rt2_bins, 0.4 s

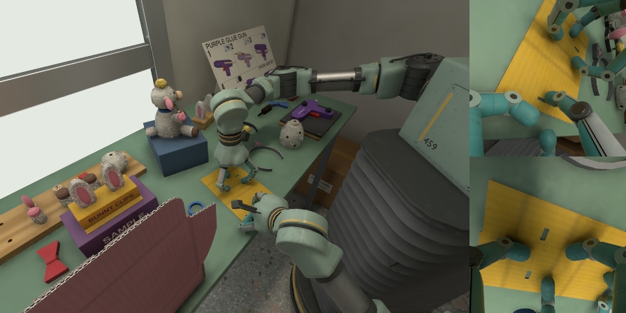R 556 -139 4, -4 11 -99, -42 90 12, 46, tips 0 -31 131, 27 16 133, -27 16 133. L 502 -48 10, 13 -76 -64, 11 -63 77, 12, tips 0 4 149, 17 -10 108, -17 -10 108. Base. Camera 617 318 516, -11 -74 -66, -99 12 2

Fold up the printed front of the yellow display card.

0 132 119 141 130 130 128 170 128 127 129 128 128 128 128 128 128 128 129 129 128 128 128 233 128 126 126 128 128 128 128 128 128 128 128 128
